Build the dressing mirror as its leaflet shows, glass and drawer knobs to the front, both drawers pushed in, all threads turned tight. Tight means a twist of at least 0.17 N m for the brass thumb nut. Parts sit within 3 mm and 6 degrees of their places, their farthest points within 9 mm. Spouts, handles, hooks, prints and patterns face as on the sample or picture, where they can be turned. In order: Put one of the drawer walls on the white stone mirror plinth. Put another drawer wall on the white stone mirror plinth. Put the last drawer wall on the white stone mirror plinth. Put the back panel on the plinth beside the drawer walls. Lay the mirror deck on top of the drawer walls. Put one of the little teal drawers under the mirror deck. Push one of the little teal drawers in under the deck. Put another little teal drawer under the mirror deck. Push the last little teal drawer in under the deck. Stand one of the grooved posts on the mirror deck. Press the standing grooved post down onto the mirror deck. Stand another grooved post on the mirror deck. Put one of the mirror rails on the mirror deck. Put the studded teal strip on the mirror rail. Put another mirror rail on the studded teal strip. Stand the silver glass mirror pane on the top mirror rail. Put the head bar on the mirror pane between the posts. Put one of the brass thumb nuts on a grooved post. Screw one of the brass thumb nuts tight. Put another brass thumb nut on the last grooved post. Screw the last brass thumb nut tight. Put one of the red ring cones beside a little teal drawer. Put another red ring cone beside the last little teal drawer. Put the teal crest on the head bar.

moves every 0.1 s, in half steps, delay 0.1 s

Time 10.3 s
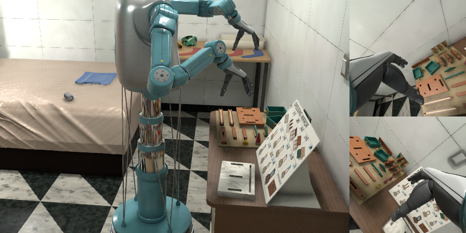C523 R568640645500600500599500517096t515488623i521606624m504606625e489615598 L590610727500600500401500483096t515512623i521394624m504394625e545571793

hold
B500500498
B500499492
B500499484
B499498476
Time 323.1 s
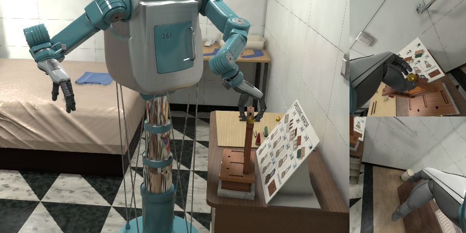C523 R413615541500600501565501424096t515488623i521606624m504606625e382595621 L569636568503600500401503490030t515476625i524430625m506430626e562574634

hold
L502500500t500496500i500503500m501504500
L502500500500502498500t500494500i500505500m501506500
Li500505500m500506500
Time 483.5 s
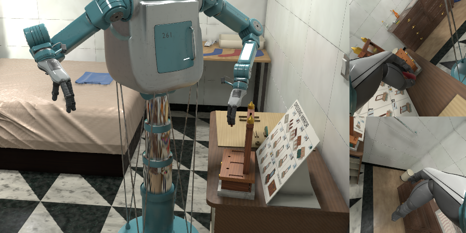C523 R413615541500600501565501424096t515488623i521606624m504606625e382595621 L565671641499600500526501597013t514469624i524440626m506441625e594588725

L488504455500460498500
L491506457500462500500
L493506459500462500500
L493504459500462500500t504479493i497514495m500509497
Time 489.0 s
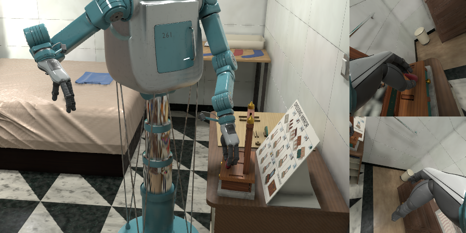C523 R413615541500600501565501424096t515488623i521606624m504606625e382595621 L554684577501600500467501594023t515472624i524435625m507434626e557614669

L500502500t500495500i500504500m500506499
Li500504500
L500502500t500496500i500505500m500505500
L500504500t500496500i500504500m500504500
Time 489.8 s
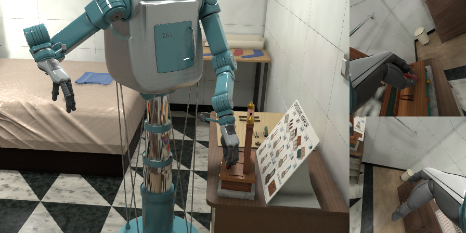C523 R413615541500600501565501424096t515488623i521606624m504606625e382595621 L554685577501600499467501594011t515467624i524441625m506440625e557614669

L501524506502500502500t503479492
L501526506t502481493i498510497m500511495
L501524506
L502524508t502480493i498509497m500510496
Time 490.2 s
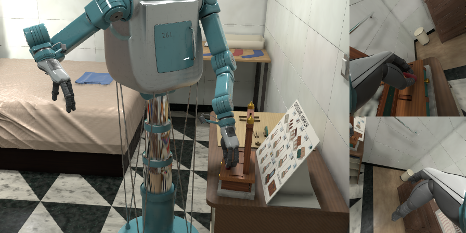C523 R413615542500600501565500424096t515488623i521606624m504606625e382595621 L554687577500600499467501595010t515465624i524441625m506440624e556614668

L502524508504500499500
L502522508
hold
hold
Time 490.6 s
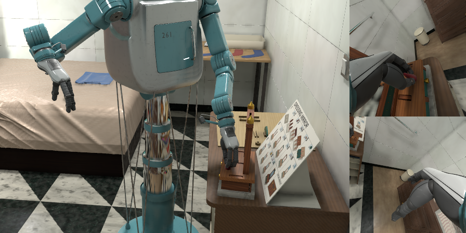C523 R413615542500600501565500424096t515488623i521606624m504606625e382595621 L554687577501600499468501595010t515466624i524442625m506440625e556614668

L501510504502500500500t501489497i499504499m500505498
L500498500500500500500t500499500i500501500m500501500
L500496500t500501500i500499500m500499500
L500494500t500502500i500499500m500498500
L500482500t500502500i500498500m500497500
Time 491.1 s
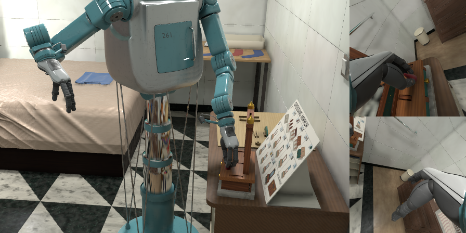C523 R414615541500600501565501424096t515488623i521606624m504606625e382595621 L554687577501600499468501595013t515468624i524441625m506440625e556615669

L500466500t500502500i500497500m500497500
L500450500t500508500i500491500m500492500e523496509
L500438502t500513500i500485500m500487500e527494513
L499430515t500516500i500483500m500485500e529496520
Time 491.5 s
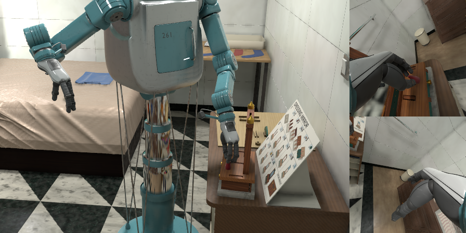C523 R413615541500600501565501424096t515488623i521606624m504606625e382595621 L554679577501600499468501595025t515473624i524434625m506433625e560614671

L500432529m500489500
L505452550
L511474569
L517490586
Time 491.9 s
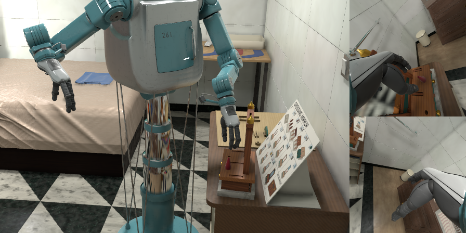C523 R413615541500600501565501424096t515488623i521606624m504606625e382595621 L554667583501600499468501595051t515486624i524420625m506420625e565615677

L521496598
L522498604
L520498602
L519498596e532480591
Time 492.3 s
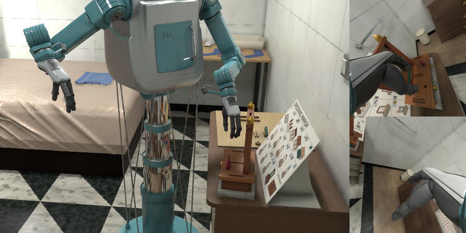C523 R413615541500600501565500424096t515488623i521606624m504606625e382595621 L558665606501600499468502595053t515487624i524420625m506419625e573615702

L519498588e528474582
L517496570502496500500e518476566
L517492558500492500500
L530494563500484500500
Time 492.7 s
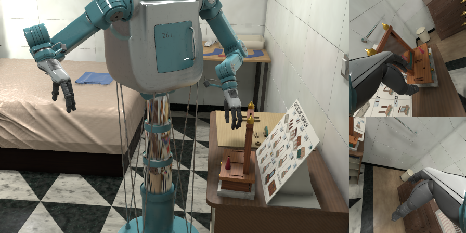C523 R414614541500600501565500424096t515488623i521606624m504606625e382595621 L562664621501600499467502594053t515487624i524420625m506419625e576611714

L549498573500474500500
L560508579502470500500
L568516579502468500500
L572524577500468500500
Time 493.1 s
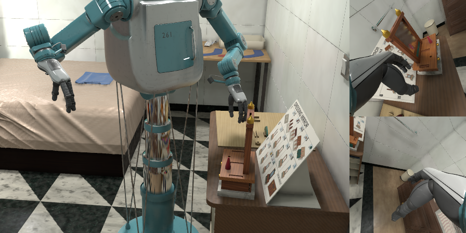C523 R413615541500600501565500424096t515488623i521606624m504606625e382595621 L572664638501600499449501586053t515487624i524420625m506419625e578602732

L575528574500468500500e511458549
L578532569500468500500
L581534564500468500500
L582536558500468502500
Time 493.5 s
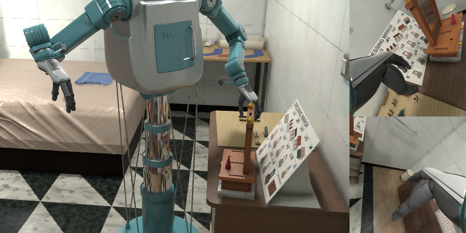C523 R413615541500600501565500424096t515488623i521606624m504606625e382595621 L586670652501600499433501574053t515487624i524420625m506419625e579596739

L585538553502468500500
L589540542502468500500
L586544530500468500500
L569548516500472500500
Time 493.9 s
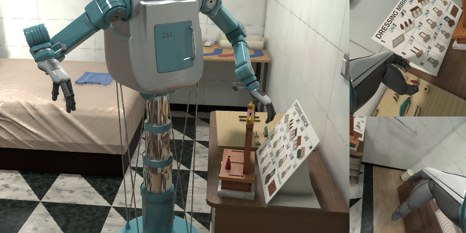C523 R413615541500600501565500424096t515488623i521606624m504606625e382595621 L607679664500600500416500554053t515487624i524420625m506419625e579595741

L548550506500478500500e491534469
L524544499500488498500e490528473
L508530498
L500516500
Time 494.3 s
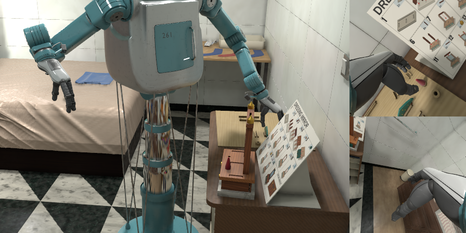C523 R414615541500600501565501424096t515488623i521606624m504606625e382595621 L616689666500600499409500542053t515487624i524420625m506419625e577601735

hold
hold
hold
hold
L498518498500498502500t500494500i500506500m500505500
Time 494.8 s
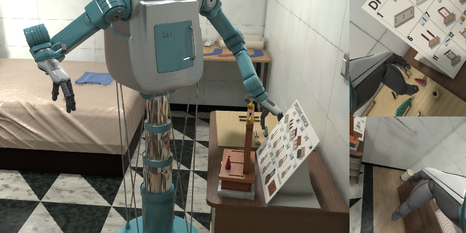C523 R413615541500600501565501424096t515488623i521606624m504606625e382595621 L616690666501600499409501542053t515487624i524420625m506419625e577601735

L498536498t500488500i500511500m500511500
L500546498502500500500t500488500i500512500m500512500
L500548500t500489500i500511500m500512500
L500544500500500500500t500490500i500511500m500512500
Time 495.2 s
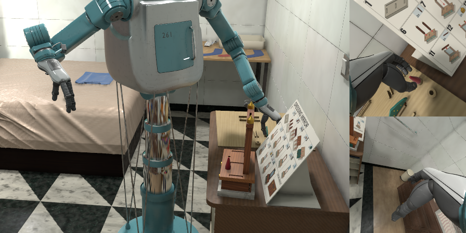C523 R413615541500600501565501424096t515488623i521606624m504606625e382595621 L615697665500600500409500541030t515476624i524431625m506430625e574605732

L500538500t500490500i500510500m500511500
L500526500t500497500i500505500m500505500
L500514500t500501500i499500500m500501500
L498508500t501491497i499503499m500503498
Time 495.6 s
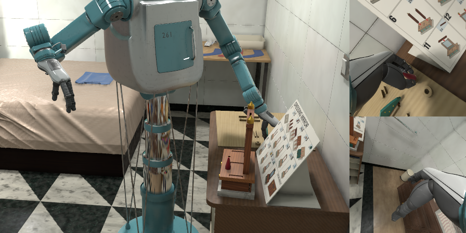C523 R413615541500600501565501424096t515488623i521606624m504606625e382595621 L615704666500600500409500541017t514471625i524439626m506439626e571609727

L500504500t502482494i498507497m499508496
L500502500t503478492i498510496m499511495
L500502500
hold
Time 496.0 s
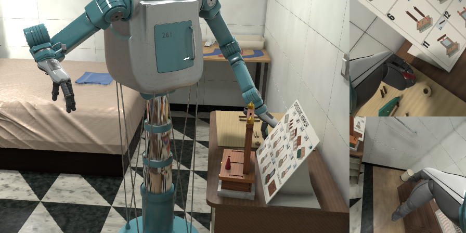C523 R413615541500600501565501424096t515488623i521606624m504606625e382595621 L615705665500600500409500541013t515468624i524440625m506440625e571610727

Li498510497
Lt501481494
L500500500
L500486500
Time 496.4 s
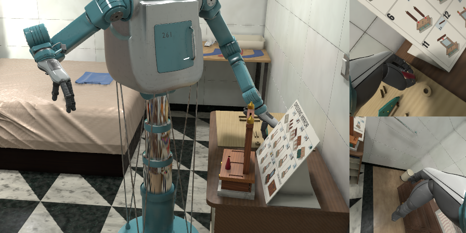C523 R413615541500600501565501424096t515488623i521606624m504606625e382595621 L615705665500600500409500541013t515468624i524440625m506440625e571610727

L500470500500502500500
L490452500500508500500t501484495i499509497m500508497
L472440502500516500500t501487495i499508497m500506497
L442438496500524500500e520456547
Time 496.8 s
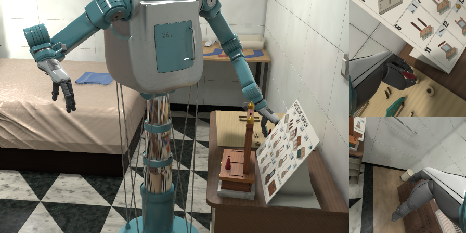C523 R414615541500600501565501424096t515488623i521606624m504606625e382595621 L614697665500600500411500545013t515468624i524440625m506440625e573607731

L416444490500530502500t501485495i498508497m500508497
L402456480500532502500t501482494i498509497m500508496
L398468471500534500500t501480494i498510497m500509496
L401476458500534500500
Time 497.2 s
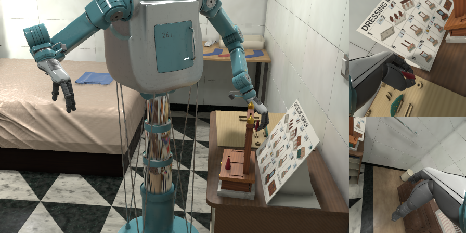C523 R413615541500600501565501424096t515488623i521606624m504606625e382595621 L596686662500600500422500563013t514468624i524440625m506440625e575599740

L405480447500532502500t502484495i498509497m500508497
L412484433500532502500
L418488424500532500500e495534456
L430492413498532500500t501487496i498508497m500507497e499536441
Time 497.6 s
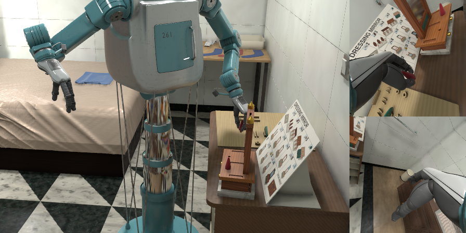C523 R413615541500600501565501424096t515488623i521606624m504606625e382595621 L574682648500600501442500582013t514468624i525440625m506440625e572605734

L441494406498532502500
L452496400500532502500t501486496
L461498396500530500500
L469498392500522500500t502484495i497509497m500508497
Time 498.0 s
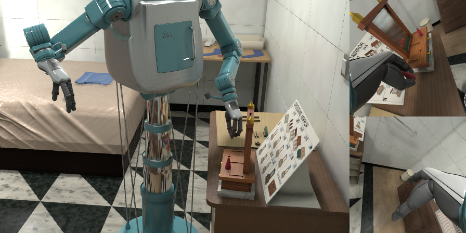C523 R413615541500600501565501424096t515488623i521606624m504606625e382595621 L564681630500600500460500592013t514468624i525440625m506440625e573611722

L475500393500512500500t502481494i497510497m500509496
L480500400t502480493i497511496
L485502413t502481493
L493506438e489504441
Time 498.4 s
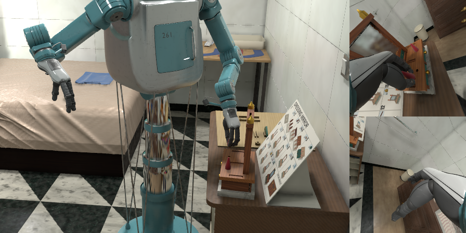C523 R413615541500600501565501424096t515488623i521606624m504606625e382595621 L559682606500600501467499595013t514468624i524439625m505440625e569617698

L498508464
L501506485t502484495i498510497m500508497
Lt501488496i499508497m501506497
hold
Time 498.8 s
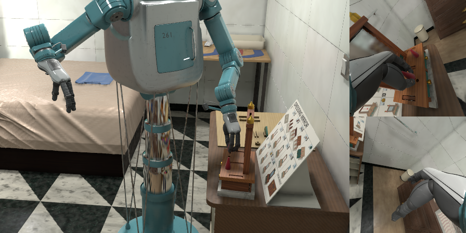C523 R413615541500600501565501424096t515488623i521606624m504606625e382595621 L559683601500600501467499595013t514468624i524439625m506440625e568617693

Lt501487496
L502500500
hold
hold
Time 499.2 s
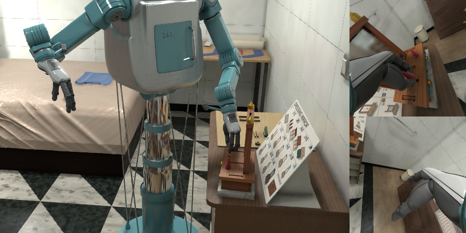C523 R413615541500600501565501424096t515488623i521606624m504606625e382595621 L559683601500600500467500594014t514469624i525440625m507440625e568617693

hold
L500506502497500503500
L501514504497502503500
L501516504498502502500
L498514502
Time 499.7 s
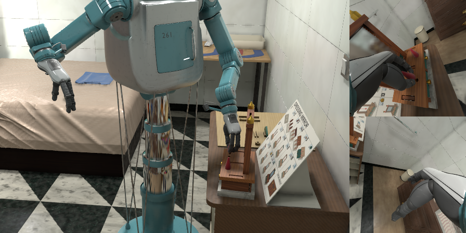C523 R413615541500600501565501424096t515488623i521606624m504606625e382595621 L559684601499600499468501595014t514469624i525440625m507440625e568617694

L498512500
L500510500
L500508502
L500508502
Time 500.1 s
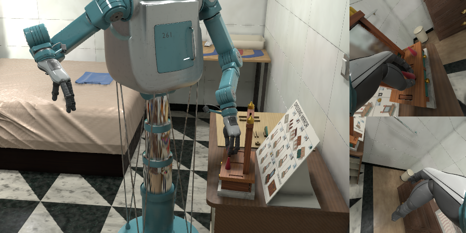C523 R413615541500600501565501424096t515488623i521606624m504606625e382595621 L559687601498600499468501595014t514469624i525440625m507440625e567617694

L500508502
L500510502t503485496
L499510504t503483495i497509497m499508497
L499510504t503481494i497510497
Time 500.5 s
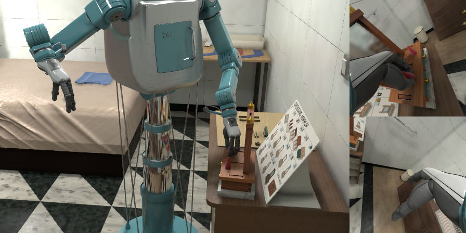C523 R413615541500600501565501424096t515488623i521606624m504606625e382595621 L559688601498600498468501595013t515468624i525440625m507440625e567617694

Lt503481493i497511496m499509496
Lm500509496
hold
hold
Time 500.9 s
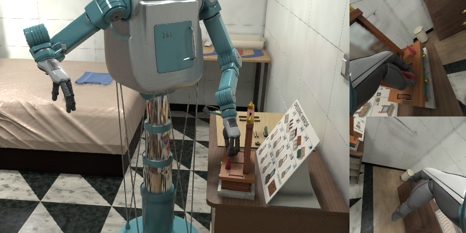C523 R413615541500600501565501424096t515488623i521606624m504606625e382595621 L559688602498600498468501595013t515468624i524439625m506440625e567618694

hold
L500504502t501491497i499506498m500505498
L500502500500500500500t499500500i500501500m500501500
Lt500501500i500499500m500499500
L498500500t500501500i500498500m500498500
L498492500t500501500i500498500m500498500
L500484500502500498500
L502482500m500499500
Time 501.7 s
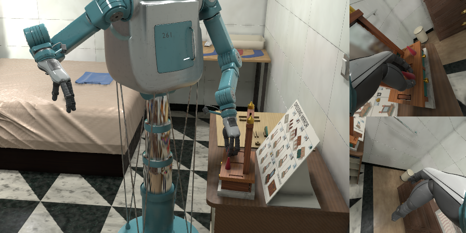C523 R413615541500600501565501424096t515488623i521606624m504606625e382595621 L559687602499600499468501595018t515470624i525437625m506437625e567617694

L502486498502500498500
L500492498i499498500m500498500
hold
Lt500501500m501498500
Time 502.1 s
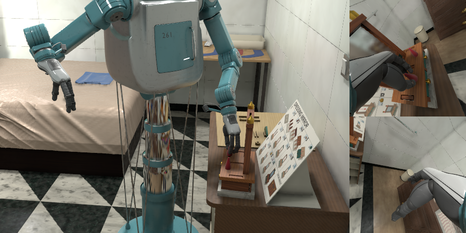C523 R413615541500600501565501424096t515488623i521606624m504606625e382595621 L559685601500600499468501595020t515471624i524435625m506436625e567617694

hold
Lt500498501i500503500m500502500
Lt500496501i500505500m500505500
L500502500i500505500
Lt500495500i500506500m500505500
